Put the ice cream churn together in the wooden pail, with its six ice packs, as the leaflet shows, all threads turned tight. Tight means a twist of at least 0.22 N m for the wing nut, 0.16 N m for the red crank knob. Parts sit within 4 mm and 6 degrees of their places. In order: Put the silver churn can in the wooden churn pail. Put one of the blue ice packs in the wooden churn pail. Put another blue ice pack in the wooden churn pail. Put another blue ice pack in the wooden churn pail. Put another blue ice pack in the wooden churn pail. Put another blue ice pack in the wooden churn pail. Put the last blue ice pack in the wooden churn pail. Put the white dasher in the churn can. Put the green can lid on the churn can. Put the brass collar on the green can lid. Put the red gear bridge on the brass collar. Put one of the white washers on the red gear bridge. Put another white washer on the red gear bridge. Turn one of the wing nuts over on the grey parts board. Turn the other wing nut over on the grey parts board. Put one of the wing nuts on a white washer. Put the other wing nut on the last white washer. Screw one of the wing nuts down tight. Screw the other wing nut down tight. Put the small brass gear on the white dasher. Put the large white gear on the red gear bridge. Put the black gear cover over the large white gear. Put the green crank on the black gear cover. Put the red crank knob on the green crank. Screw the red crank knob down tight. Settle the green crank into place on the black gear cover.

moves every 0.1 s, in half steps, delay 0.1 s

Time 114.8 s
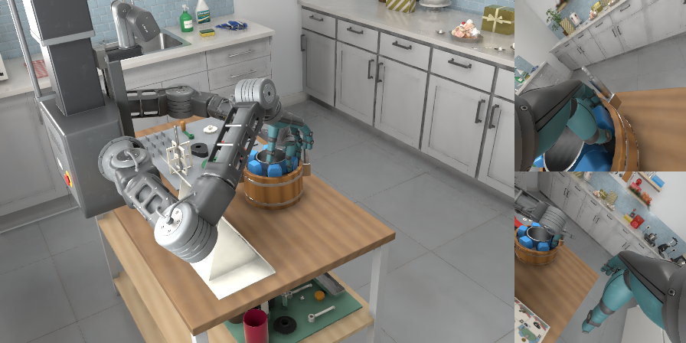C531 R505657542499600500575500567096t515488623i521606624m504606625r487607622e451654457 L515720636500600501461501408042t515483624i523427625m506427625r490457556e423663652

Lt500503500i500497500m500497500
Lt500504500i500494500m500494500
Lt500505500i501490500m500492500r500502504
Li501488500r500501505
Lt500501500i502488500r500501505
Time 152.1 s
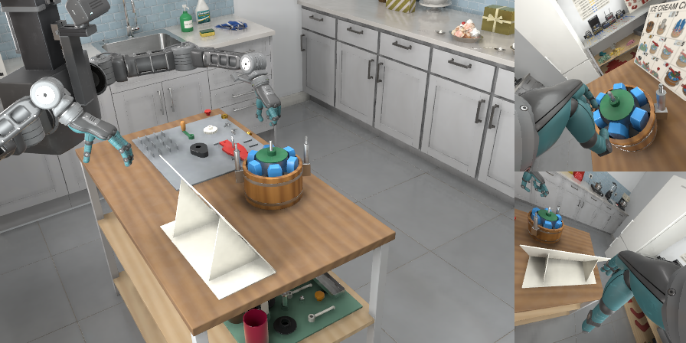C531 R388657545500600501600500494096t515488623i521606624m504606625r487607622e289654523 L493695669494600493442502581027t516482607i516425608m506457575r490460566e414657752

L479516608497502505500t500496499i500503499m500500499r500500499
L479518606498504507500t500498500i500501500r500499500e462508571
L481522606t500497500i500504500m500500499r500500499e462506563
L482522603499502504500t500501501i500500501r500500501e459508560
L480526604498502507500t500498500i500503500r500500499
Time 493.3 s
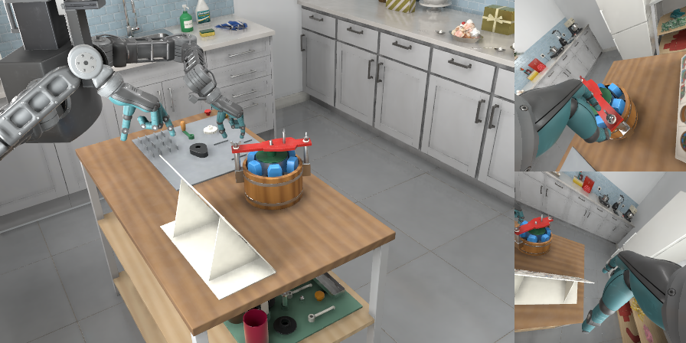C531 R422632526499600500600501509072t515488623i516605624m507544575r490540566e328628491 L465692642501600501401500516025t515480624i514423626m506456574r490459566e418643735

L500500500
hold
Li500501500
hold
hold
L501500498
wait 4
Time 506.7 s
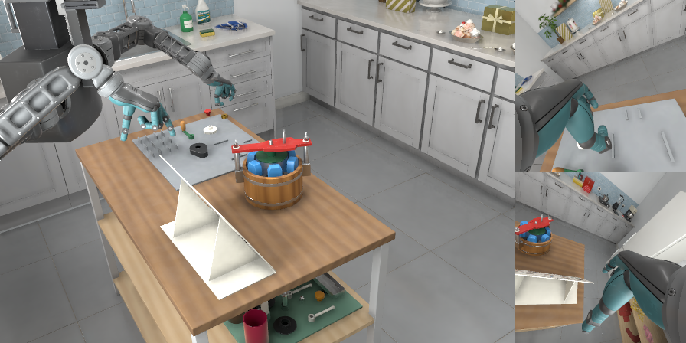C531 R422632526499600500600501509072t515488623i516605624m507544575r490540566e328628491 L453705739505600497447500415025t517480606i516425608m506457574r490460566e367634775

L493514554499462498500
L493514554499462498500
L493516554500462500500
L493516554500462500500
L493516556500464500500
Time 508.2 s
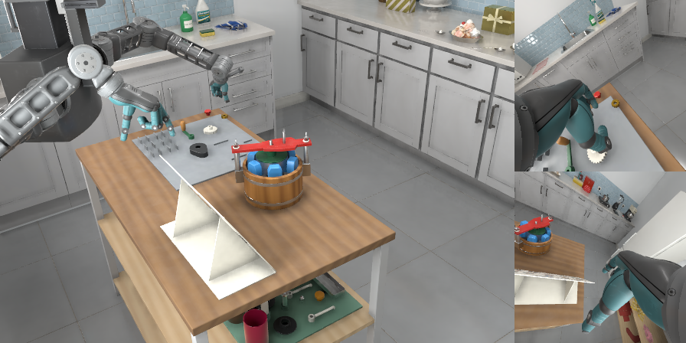C531 R422632526499600500600501509072t515488623i516605624m507544575r490540566e328628491 L446722788507600505550501413025t517480606i516425608m506457574r490460566e374637772

L490544567501464498500e536510487
L492552565502464499500
L495556560502462499500
L492568550500462500500
L493574540500466500500
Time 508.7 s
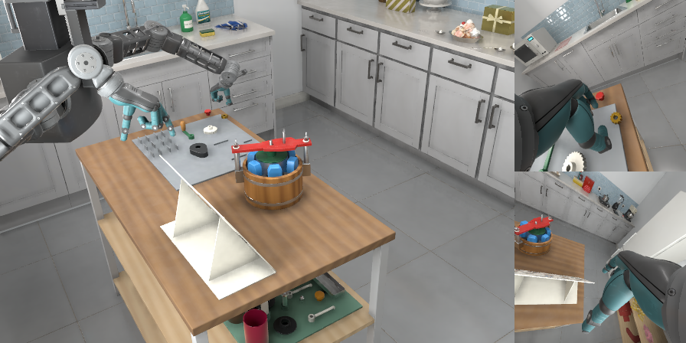C531 R422632526499600500600501509072t515488623i516605624m507544575r490540566e328629491 L444736806506600508577501437025t517480606i516425608m506457574r490460566e387643766

L497564524502476499500
L500546508502484499500
L499524504
hold
hold
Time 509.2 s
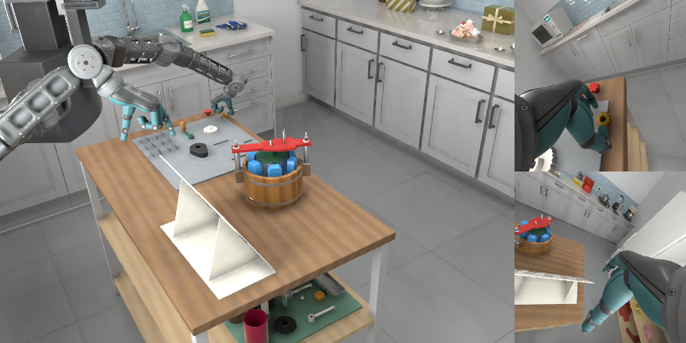C531 R422632526499600500600501509072t515488623i516605624m507544575r490540566e328629491 L443749810504599509587501451025t517480606i516425608m506457574r490460566e395653759

hold
hold
L500500500
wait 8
L499512498
L499522498
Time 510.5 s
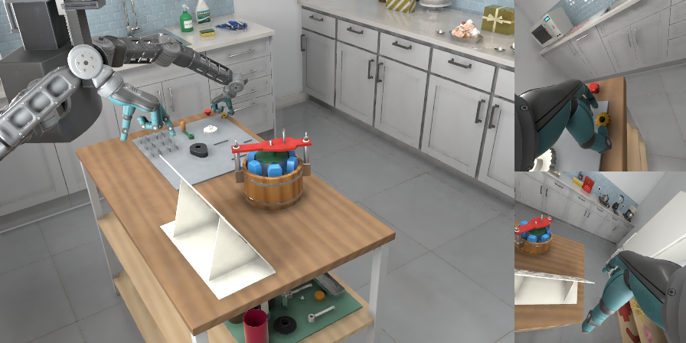C531 R422632526499600501600501509072t515488623i516605624m507544575r490540566e328629491 L443750810505599510587501450025t517480606i516425608m506457574r490460566e395653758

L501524498
L501520498
L500512500
hold
hold
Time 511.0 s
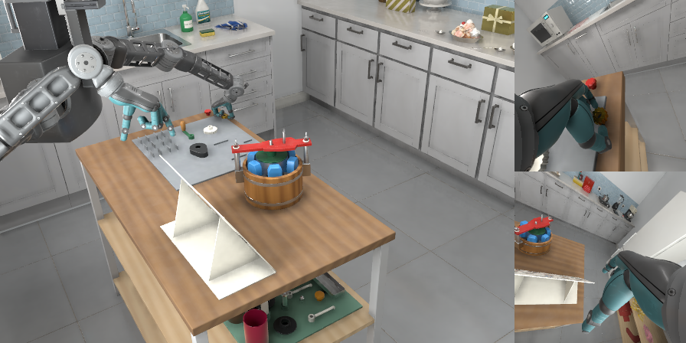C531 R422632526499600501600501509072t515488623i516605624m507544575r490540566e328629491 L443754810504599510587501451024t517480606i516425607m506457574r490460566e396657756

hold
hold
L500502500499500498500i500500501
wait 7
Lt500496500i500505501
hold
hold
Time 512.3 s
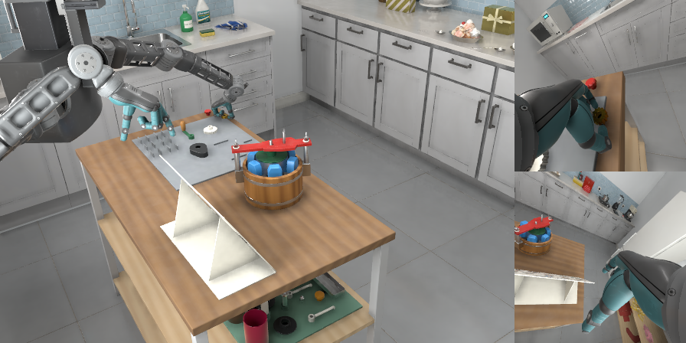C531 R422632526499600501600501509072t515488623i516605624m507544575r490540566e328629491 L443754810505599510587501451022t517479606i517427607m506457574r490460566e396657756

Lt501497500i501505500
Li501505500
Lt501498500i501505500
Lt500498500i500505500
Lt499500500i500505500
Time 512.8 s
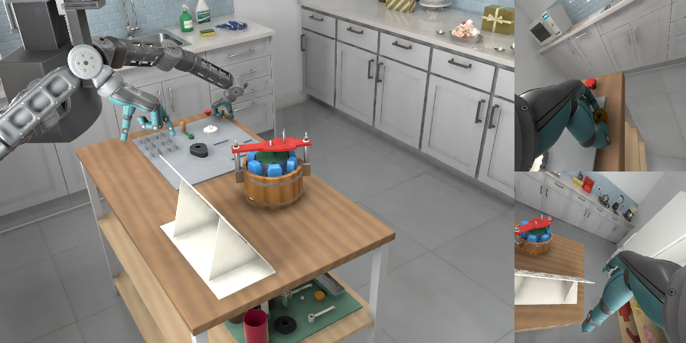C531 R422632526499600501600501509072t515488623i516605624m507544575r490540566e328629491 L443754810505599510587500451015t517475607i517434608m506457574r490460566e396657756

Li500501500
Lt500498499i500502499m500500499r500500499
Lt501495498i501503498m500500497r500500497
hold
Li501505499m500500497r500500497
Lm500500497r500500497
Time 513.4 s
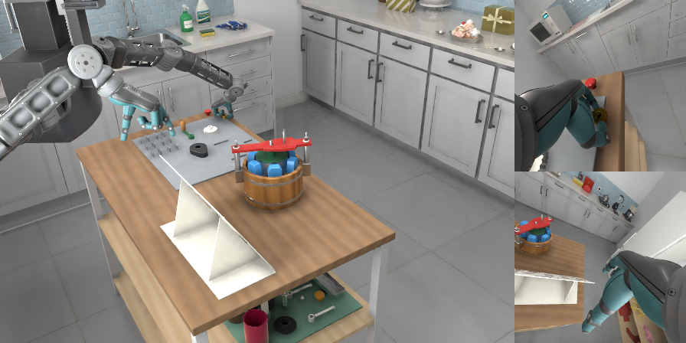C531 R422632526499600501600501509072t515488623i516605624m507544575r490540566e328629491 L443754810505599509587500451013t518473606i518434607m506456571r490460563e396657756

Lm500500497
Lm500500497r500500497
hold
Lm500500497r500499497
hold
hold
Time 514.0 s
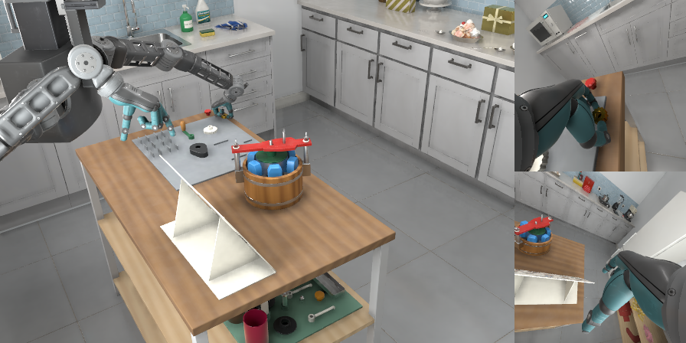C531 R422632526499600501600501509072t515488623i516605624m507544575r490540566e328629491 L443754810505599510587500451013t518473606i518434607m506456566r490459559e396657756

Lm500499498r500499498
hold
hold
Lm500499499r500499499
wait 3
L502492499
L502480499
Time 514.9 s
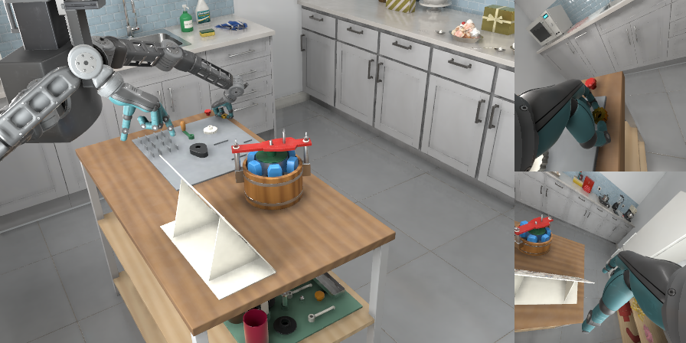C531 R422632526499600500600501509072t515488623i516605624m507544575r490540566e328629491 L443753810505599509587500451013t518473606i518434608m506455563r490457556e396656756

L501466498500504500500
L504454491500508500500
L509440468500514500500e471444536
L515428446500518500500
L521432429500520500500
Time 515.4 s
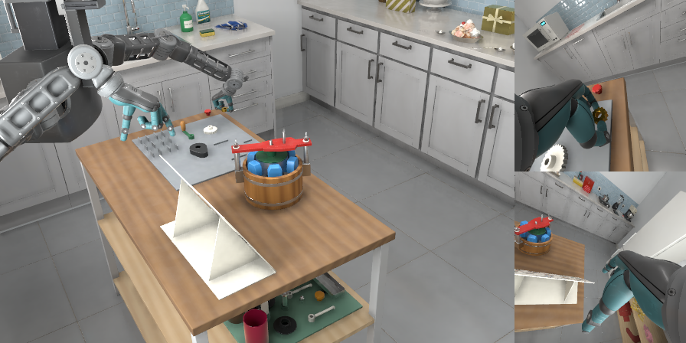C531 R422632526499600501600501509072t515488623i516605624m507544575r490540566e328629491 L445739803506599509582500442013t518473606i518434608m506455563r490457556e389644765

L525440420500522500500
L527448413500524500500
L528452411500524500500
L529458408498526501500
L529462406498528501500e517484493
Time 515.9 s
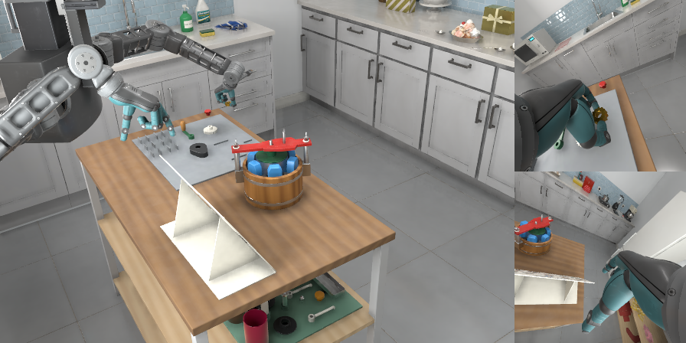C531 R422632526499600501600501509072t515488623i516605624m507544575r490540566e328629491 L453725779509599508566500425013t518473606i518434608m506455563r490457556e385638768

L528464404500528500500
L531466406500528500500
L528470404501530502500t499498499i501506497
L530470404501532502500
L530470404500534500500
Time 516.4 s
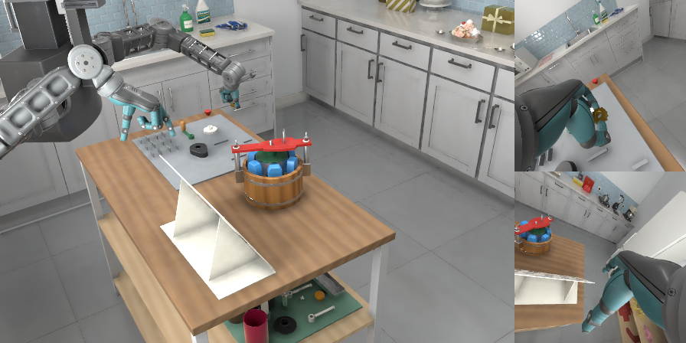C531 R422632526499600500600501509072t515488623i516605624m507544575r490540566e328628491 L461716753510599505542501409013t518473606i518434607m506455563r490457556e392636764

L530472404500534500500e535486477
Re500500500 L530474404498534501500e540484474
L530474404498534501500e540492467
L528476402500534500500t499499500i500504499r500500501e542490465
L530478402500534500500t499500500i500503499m500501502r500501502
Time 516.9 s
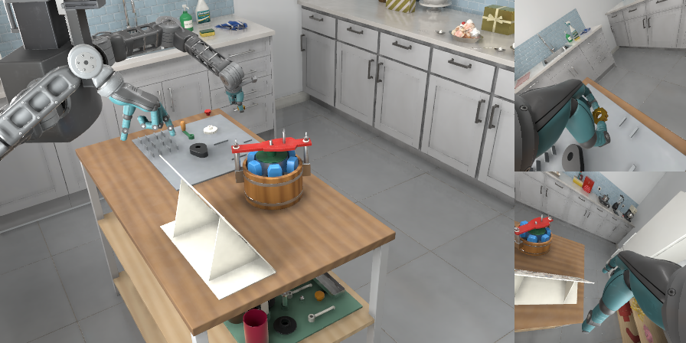C531 R422632526499600500600501509072t515488623i516605624m507544575r490540566e328629491 L470709726511599502511501401013t518473607i518434607m506455563r490457556e402633756

L532476403500534500500m500501503r500501503
L532478401500534500500m500501504r500501503
L530480402500532500500e538488453
L530480402500532500500e541486446
L532480401500530500500e540490443
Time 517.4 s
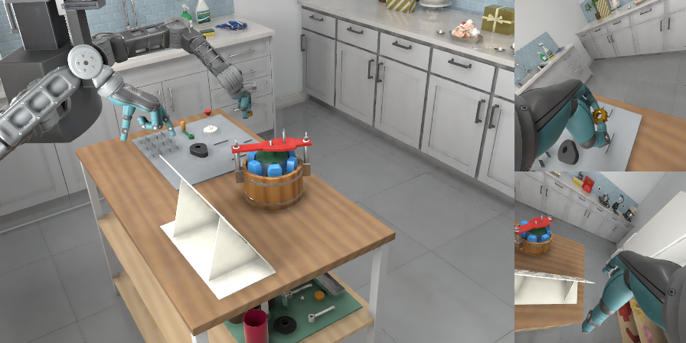C531 R422632526499600500600501509072t515488623i516605624m507544575r490540566e328629491 L478703699511599499480501402014t517474607i517434608m506456567r490458559e414630743

L532482401498530501500e537496441
L530484402498528499500e533492440
L530484402499526498500
L532484401500526500500
L532484401500524500500
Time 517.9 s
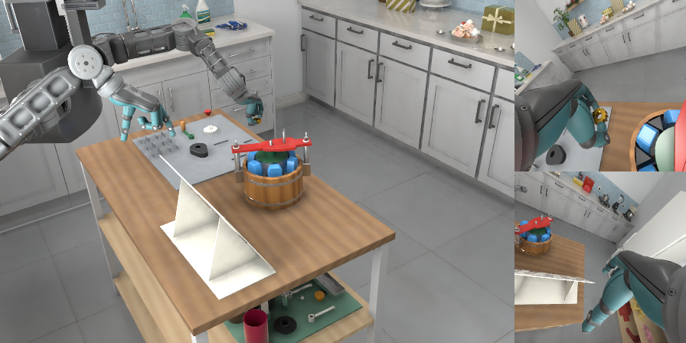C531 R422632526499600500600501509072t515488623i516605624m507544575r490540566e328629491 L487698672510599496455501411014t517474607i517434608m506456567r490458560e423629725

L532488401499524498500e524494424
Re496496501 L530490402499522498500
L528490411500520500500
L525496422500516500500
L516510449499510498500t500498499i501504499
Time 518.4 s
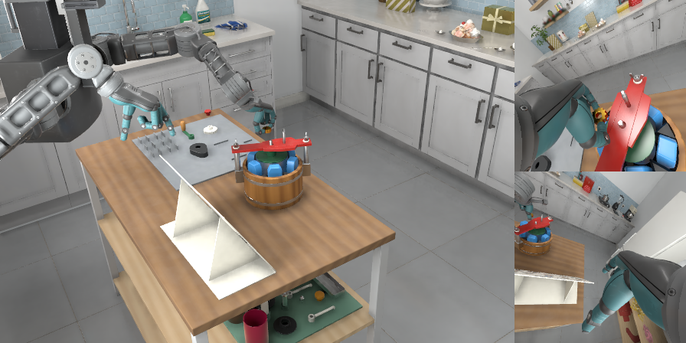C531 R422632526499600500600501509072t515488623i516605624m507544575r490540566e328628491 L495696646509599495439501421014t517474607i517434608m506456567r490458560e428628705

L509516472499506498500t500497498i501505498m500500499r500500499
L504512491t500498499i501504499m500500498
Lt500499499i500503499m500500499
L500500500m500500501r500500501
hold
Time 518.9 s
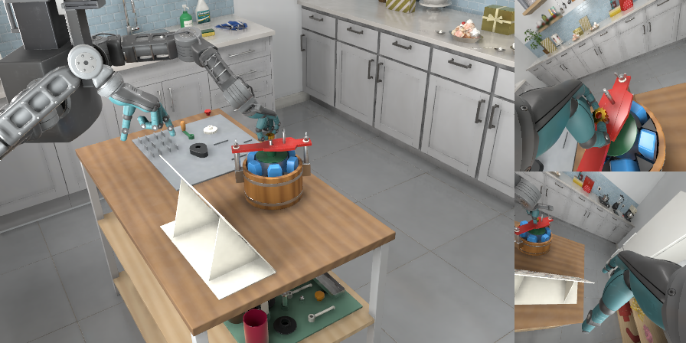C531 R422632526499600500600501509072t515488623i516605624m507544575r490540566e328628491 L496698643509599494437502423013t517474607i517434608m506456566r490458559e429630701

hold
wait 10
L502500501
L502502501502500499500
L502508501
L500514500
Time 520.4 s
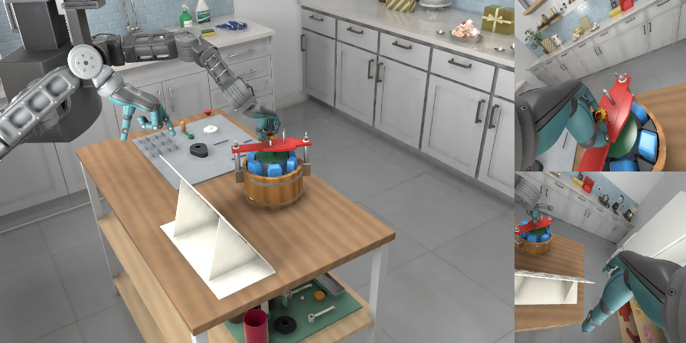C531 R422632526499600500600501509072t515488623i516605624m507544575r490540566e328628491 L497698643510599495437502423013t517474607i517434608m506456567r490458560e429631701

L500516500
L500514500
L500508500
hold
hold
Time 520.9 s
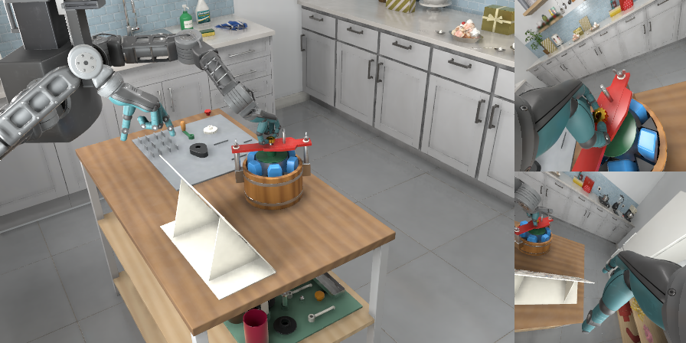C531 R422632526499600500600501509072t515488623i516605624m507544575r490540566e328628491 L497702643509599495437502423013t517474607i517434608m506456567r490458560e429632701

hold
hold
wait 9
L500506500
L500510500
L500512500
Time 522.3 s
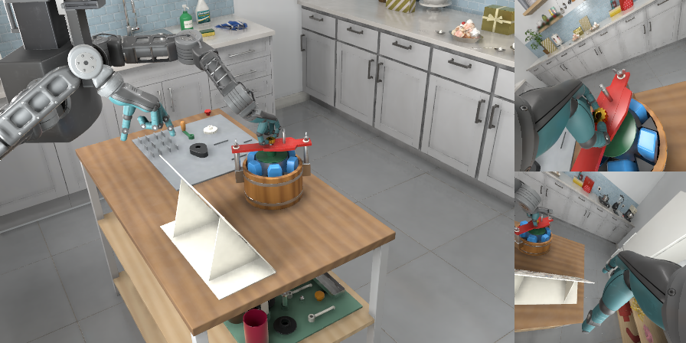C531 R422632526499600500600501509072t515488623i516605624m507544575r490540566e328628491 L497703643509599495437502423013t517474607i517434608m506456567r490458560e429633701

L500512500
hold
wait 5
Lm500500501
Li500501500
Lt500501500i500499500m500500499
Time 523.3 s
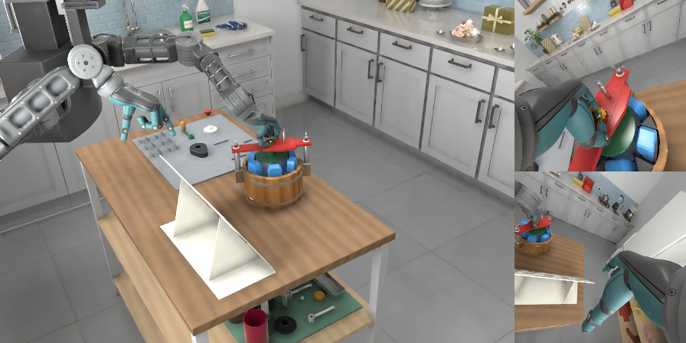C531 R422632526499600500600501509072t515488623i516605624m507544575r490540566e328628491 L497704643510599495437502423013t517474607i517434608m506456568r490458560e429634700

Lt500503500i500497500m500500499
Lt499505500i499496499
Lt499507500i499493500m500500503r500501502
Lt499504500i499495500m500501505r500501504
Lm500501505r500501505
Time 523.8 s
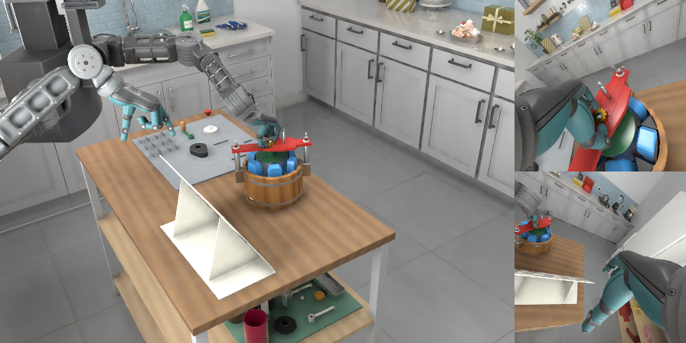C531 R422632526499600500600501509072t515488623i516605624m507544575r490540566e328628491 L497704643510599495437502423023t516480607i517428608m506456569r490459561e429634700

Lt500499500m500500504
Lr500500502
Lr500500501
Lm500500501r500500501
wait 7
L500486500
